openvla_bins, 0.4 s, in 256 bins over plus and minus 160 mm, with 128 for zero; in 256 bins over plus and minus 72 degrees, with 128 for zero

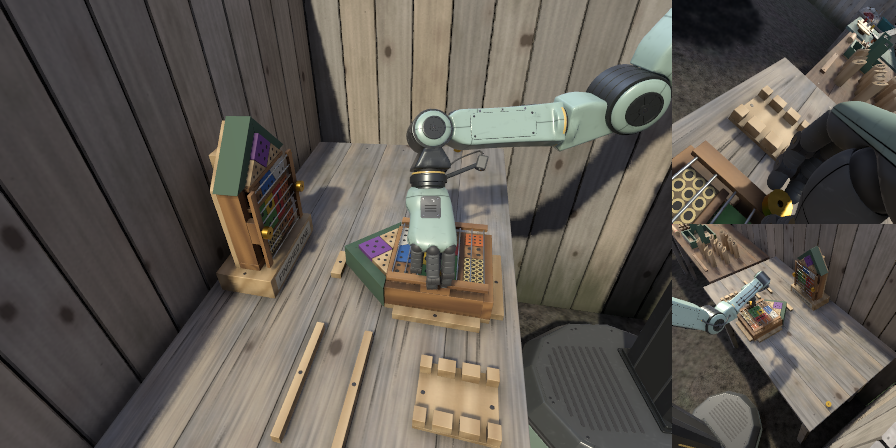R 191 92 728, 10 80 60, -15 60 -78, 22, tips 19 34 148, 31 76 150, 8 74 150, -13 49 79. Base. Camera 637, -10 -80 -59

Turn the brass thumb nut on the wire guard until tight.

128 128 128 132 159 151 11 129 130 128 128 127 128 128 127 128 128 128 125 128 128 128
